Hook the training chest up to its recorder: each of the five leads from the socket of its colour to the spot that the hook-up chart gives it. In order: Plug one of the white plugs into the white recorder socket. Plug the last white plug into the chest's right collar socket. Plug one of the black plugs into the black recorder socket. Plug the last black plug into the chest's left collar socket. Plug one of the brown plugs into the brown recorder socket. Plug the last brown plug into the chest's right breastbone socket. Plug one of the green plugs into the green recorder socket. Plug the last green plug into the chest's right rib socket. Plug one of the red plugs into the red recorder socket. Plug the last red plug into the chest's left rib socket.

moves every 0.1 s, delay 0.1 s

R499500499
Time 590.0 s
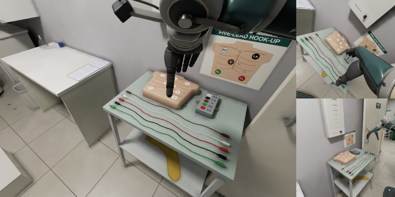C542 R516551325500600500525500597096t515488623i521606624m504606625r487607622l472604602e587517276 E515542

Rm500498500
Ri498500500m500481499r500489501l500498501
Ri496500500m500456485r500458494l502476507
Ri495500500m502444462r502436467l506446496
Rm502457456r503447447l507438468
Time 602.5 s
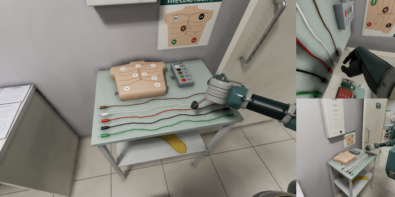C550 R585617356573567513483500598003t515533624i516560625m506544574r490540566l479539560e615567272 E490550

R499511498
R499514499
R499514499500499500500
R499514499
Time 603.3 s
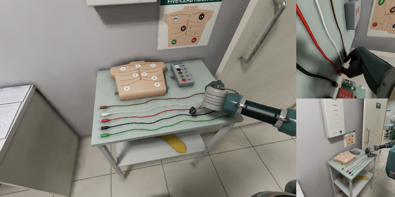C550 R586627356573567513482500598008t515530624i516563625m506543575r490540566l479539560e614571272 E490550

R499502499
Rt501504500i501495500
Rt500504500i501493499
Rt501500500i501493499
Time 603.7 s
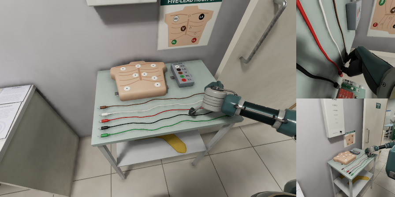C550 R585627357573567514482499598003t515534624i515561626m506543575r490540566l479539560e614571272 E490550

Rt501502499i501494498
Rt501507498i502491497m500500498r500500498l500500498
Rt501512496i502487495m500500497r500500497l501500497
hold
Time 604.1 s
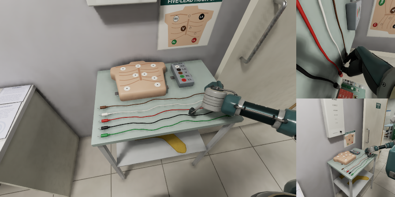C550 R585627357573567514482499598002t515535624i516559626m506543574r490540566l479539559e614571272 E490550

Ri502487496m500500497r500500497l501501497
Rm500500497r500500497
R499499499m500500497l501500498
R498494500m500500497r500500497l500500498
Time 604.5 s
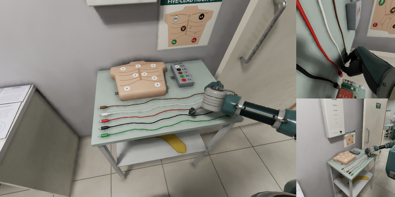C550 R585627357573567514482499598000t515536624i516559626m506544571r490540562l479540556e614571272 E490550

R496486503
R493478507500501501500t501507498i501492497m500500497r500501497l500500498
R488473512502503505500t501505499i501495498m500500497l500501498e496494511
R485471517504506511500l500501499e494496513
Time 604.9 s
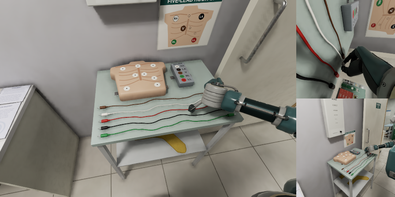C550 R584623358573567513482500598001t515535624i516558626m506544568r490540559l479540554e613571274 E490550

R484474520506510517500m500500499r500501500l500501500
R484479520508512522500m500500501r500501501l500500501
R484483521509513523500
R483485521509513524500
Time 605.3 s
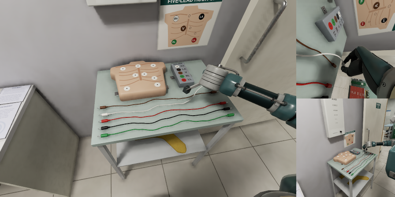C550 R577613366557581511496489599002t515535624i516558626m506544566r490541558l478541553e610570279 E490550

R482488522509513524500
R483489522510513523500
R482491522510513523500
R482491521509513524500
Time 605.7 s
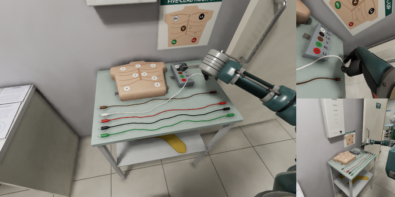C550 R569608376529595514521479595002t515535624i516558626m506544567r490542559l478541553e606573284 E490550

R482491521509513524500e490507510
R483492521509514524500e490507510
R483492521509513523500
R482492521509513523500
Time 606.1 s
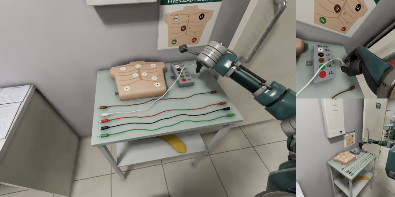C550 R561605386499597524547479586002t515535624i516558626m506544567r490542559l478541553e602576288 E490550

R482493521509513523500
R481495521510513524500
R480498522510513524500
R479502523509513522500
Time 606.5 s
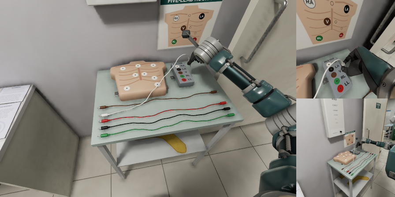C550 R552602396473588540568488573002t515535624i516558626m506544567r490542559l478541553e596582292 E490550

R479509523506509516500
R481515521503505509500
R487515514e485506508
R492512507501501501500
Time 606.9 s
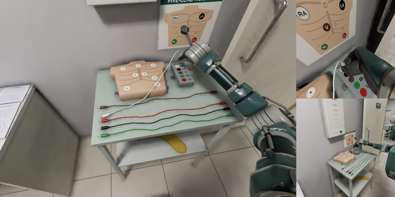C550 R544605406459575552578500562002t515535624i516558626m506544567r490542559l478541553e586589297 E490550

R497506502
hold
R499500499
hold
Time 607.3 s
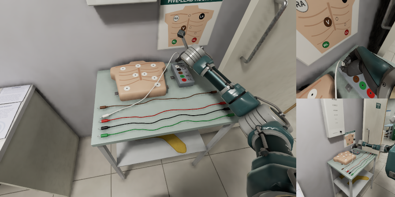C550 R542609409459574553579500561002t515535624i516558626m506544567r490542559l478541553e584590298 E490550

hold
hold
Rt502506498i500495499l501500501
hold
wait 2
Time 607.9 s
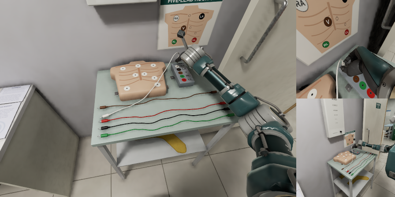C550 R542609409459574553579500562001t515535624i516559626m506544567r490542559l479541554e584590298 E490550

hold
R500501499500500499500
R501504499500500498500
R502505499500500497500
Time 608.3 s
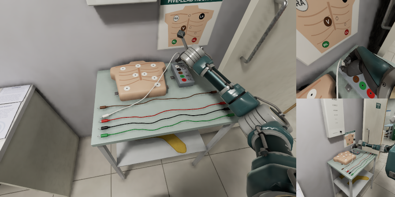C550 R542610409459575553579500562001t516535624i516559626m506544567r490542559l479541554e584590298 E490550

R502505499
R500504499
R500504499
R499504499
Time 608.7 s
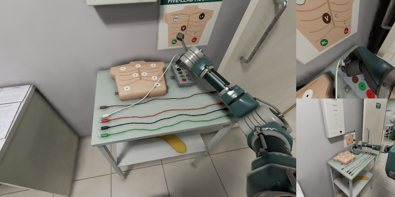C550 R543612409461576552579498562001t516535624i516559626m506544567r490542559l479541554e584590297 E490550

R499504499
R499502499
hold
hold
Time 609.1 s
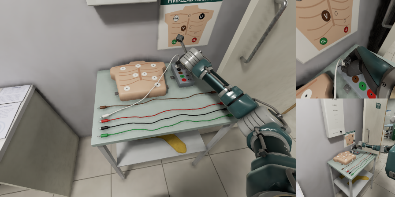C550 R543614409461576553579498562001t516536624i516559626m506544567r490542559l479541554e584591297 E490550

hold
Rt500505499i501494498
R499500499
hold
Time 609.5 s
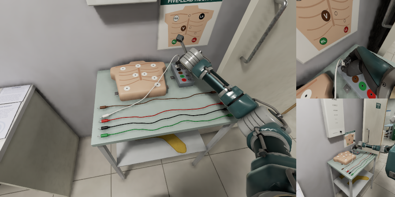C550 R543614409461576553579498562001t516535624i516559626m506544567r490542559l479541554e584591297 E490550

hold
hold
R499502499t500508498i501492498
R499504499t500511497i502490497m500500498r500500499l500500499
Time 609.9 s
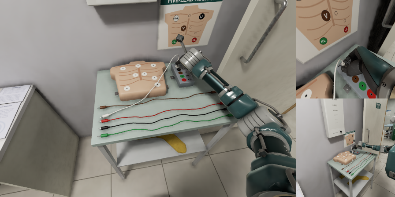C550 R543614409461576553579498562001t516535624i516558626m506544567r490542559l479541554e584591297 E490550

R499506499t500512496i502488496r499501498l500501498
R499507499t500513495i502486495m500501497
R499507499t500514495i502485494r500501498l500501498
R499505499t500515495i502484494
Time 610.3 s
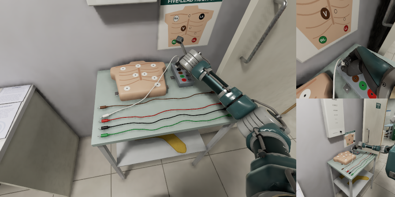C550 R543615409461575553579498562000t516536624i516558626m506545564r490543557l478542552e584592297 E490550

Rm500500499
hold
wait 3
R499501499t500508498i501492498
R499498499t499500500i500499500
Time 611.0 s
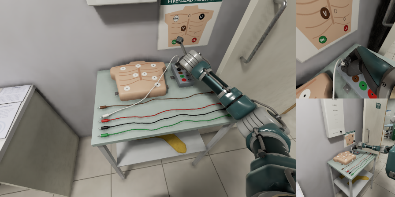C550 R543615409461575553579498562000t516536624i516558625m506545563r490543556l478542551e584592297 E490550

Rt500499500i500501500
Rt500498500i500501500
Ri500502500
Rt500498500i499503500
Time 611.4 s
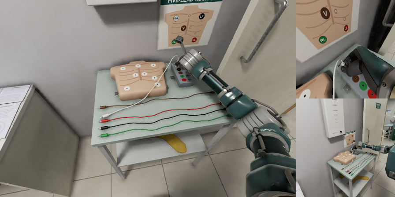C550 R543615409461576552579498562004t516534624i516559626m506545563r490543556l478542551e583592297 E490550

Rt500497499i499504499
Rt500498500m500500501r500500501l500500501
Rm500499505r500499502l501498503
Rm500499504r500498506l500499503
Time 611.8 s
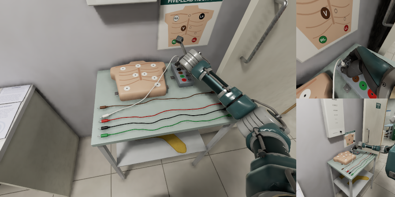C550 R543615409461576552579498562008t516531624i515563625m506545563r490543557l478542551e583592297 E490550

Rt500499500m500499507r500499504l501498505
Ri500499500l500499504
Rr500500502l500500503
R498498500m500500502l500500502
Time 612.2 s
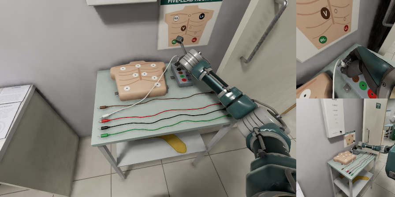C550 R543615409461576552579498562008t515530624i515564625m507543570r490541561l479540556e584592297 E490550

R497497500t499502500i500498500m500500504r500499504l500500502
Rt500504500i501496500
hold
R499499499t500504500i500496500
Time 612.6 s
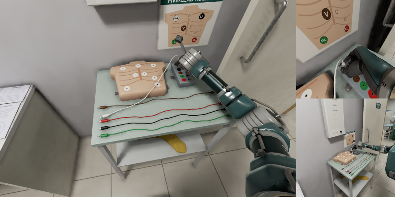C550 R542615409461576552579498562006t515532624i515562625m507543574r490540565l478539559e583592297 E490550

Rt500504500i500496500
Rt500502500i499500500
Rt501511496i502488496m500500498r500500499l501500499
Rt503523490i505476489m500500497r500500497l501500498
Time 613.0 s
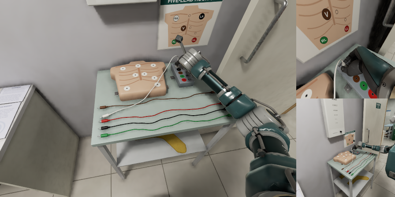C550 R542615409461576552579498562001t515536624i516559625m507543574r490540565l479540559e583592297 E490550

Rt504532484i507468483
Rm500500497r500500497l501500497
Rt504531485i507468483m500500497r500500497
Rm500500497l500500498
Rm500500497r500500497l500500498
hold
Rm500500497r500500497l500501498
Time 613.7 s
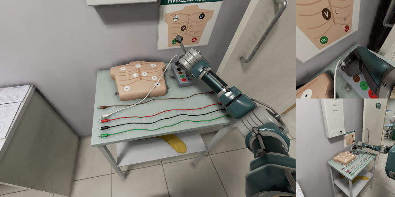C550 R542615409461576552579498562000t515537624i516558625m507544568r491540560l479540554e583592297 E490550

hold
Rm500500497r499501498l500501498
hold
Rm500500497l500501498
Rm500501498r500501499
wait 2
R500501498r500502499
R501503498
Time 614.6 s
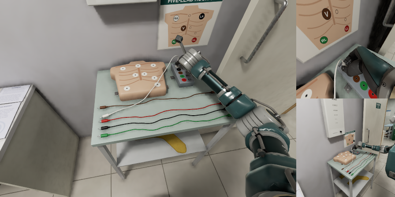C550 R542615409461576552579498562000t515537624i516558625m507545563r490542556l478542551e583592297 E490550

R501505498500498499500
R500508498500496499500
R500510499500493500500
R500512499499490500500
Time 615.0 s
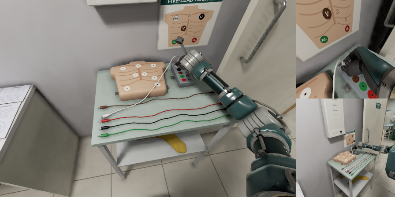C550 R542615410459575552576497565000t516537624i516558625m507545563r490543556l478542551e584592297 E490550

R500513499498487499500
R500514499498486499500e510493496
R501514499498485499500
R500514499498485499500
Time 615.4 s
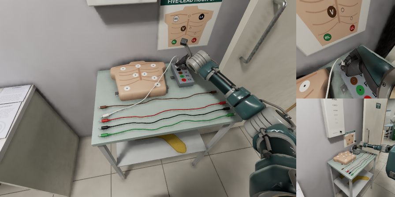C549 R543616410450575544563497577000t518537624i516558625m507545563r490543556l478542551e588590296 E490550

R500513499499487499500
R499513499499489499500t499530485
R498509499499493500500
R498509498498496499500
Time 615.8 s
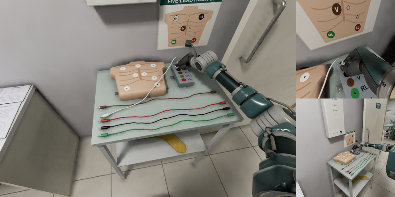C549 R543617410443575535549496587000t519537624i516557625m507545563r490543556l478542551e590587295 E490550

hold
R497509498
Rt498530485
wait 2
R499503498
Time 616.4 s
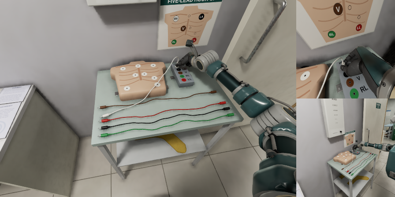C549 R543617410443575533547496588000t519537623i516558625m507545563r490543556l478542551e590586295 E490550

R500497499t497530485
R499496499
Rt498524490i505475488
R500498498t500508497i501491497
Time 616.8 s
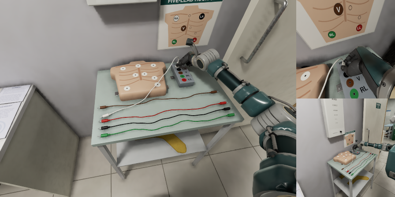C550 R543617410443576532547498588000t517537624i516558625m507545563r490543556l478542551e591586295 E490550

R500499499t502499500i500501500
Rt502499500
Rt502499500i500502500
Rt501499500i500502500
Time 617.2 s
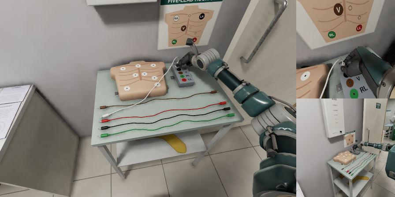C550 R543617410443576532547498588004t517534624i516560625m507545563r490543556l478542551e591586295 E490550

Rt501498500i500503500
Ri500501500
hold
R499499498t499499500m500500502r500499502l500499501
R501494497t498499500i499501500m500499505r500496503l500498505
R504486496m500499504r500499505l500499504
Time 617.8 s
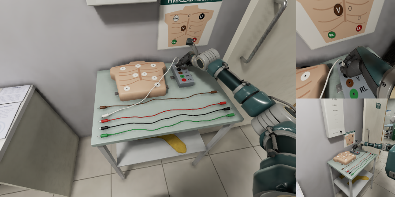C550 R543616409443576532547498588007t518532624i516561625m507545564r490542557l478541551e591585295 E490550

R507473493t498499500m499499507r500499504l501498504
R507463489500499500500i500501500m499500504r500501505l501499504
R498455480500496500500m499501504r500499505l501499504
R486455470500493500500m500500502e517481492
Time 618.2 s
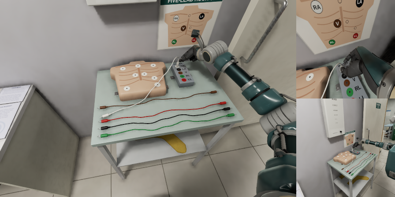C550 R546604406443576532546497589008t516531624i515563625m506543571r490541562l479539557e594582293 E490550

R470467462500490499500m500500502r500500502
R458483459499487499500m500500502r500500501l500500501
R450496460499485499500m500500502
R448501461499485499500
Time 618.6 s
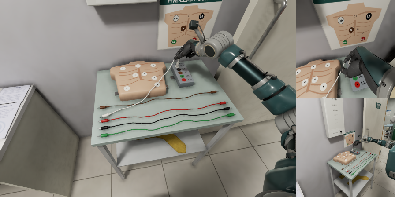C550 R532593391440577522532497595008t516531624i515564625m506544573r490540565l479539559e600577290 E490550

R448503460499485500500
R448502460500485500500
R448503461500485499500e493504506
R448503461499485499500
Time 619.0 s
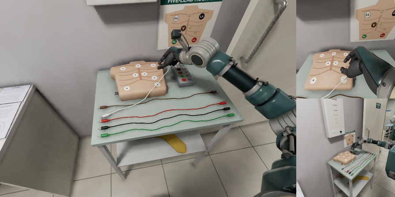C550 R511594374437577509511497599008t516531624i515564625m506543574r490540566l479539560e598579291 E490550

R449503461499485499500
R449505461500485499500
R449509461500485499500
R449513462499485500500
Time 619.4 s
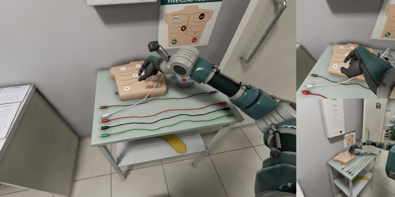C550 R489596358438578495489498599008t516531624i515564625m506543574r490540566l479539560e592582295 E490550

R450517463499485500500
R451522464500486499500
R454529465500487499500e474517507
R457533467499488500500e475518504
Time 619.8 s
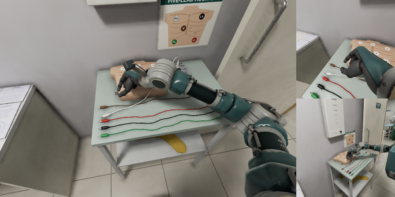C550 R469605342441579481469499595008t516531624i515564625m506543574r490540566l479539560e581589300 E490550

R465532473500492500500
R474528479500496500500
R483520486
R490513491
